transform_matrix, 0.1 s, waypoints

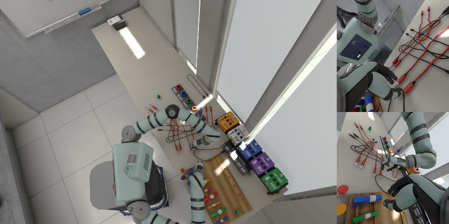R 499 -51 141, 0 0 -100, 50 86 0, 17, tips 13 24 104, 18 54 105, 3 54 105. L 532 117 63, 0 0 -100, 100 1 0, 20, tips 13 -23 104, 18 -56 105, 3 -56 105. Base. Camera 384 -283 1509, 0 43 -90, 98 -18 -8
right matrix: -0.864 0.504 -0.004 0.499 0.504 0.864 -0.002 -0.051 0.003 -0.004 -1.000 0.141; gripper: 0.017; thumb: 0.013 0.024 0.104; index: 0.018 0.054 0.105; middle: 0.003 0.054 0.105
left matrix: -0.008 1.000 0.001 0.532 1.000 0.008 0.001 0.117 0.001 0.001 -1.000 0.063; gripper: 0.020; thumb: 0.013 -0.023 0.104; index: 0.018 -0.056 0.105; middle: 0.003 -0.056 0.105
base: 0.000 0.000 0.000

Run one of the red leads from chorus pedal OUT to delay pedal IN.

left matrix: -0.008 1.000 0.001 0.532 1.000 0.008 0.001 0.127 0.001 0.001 -1.000 0.041; gripper: 0.021; thumb: 0.013 -0.022 0.105
base: 0.000 0.000 -0.001
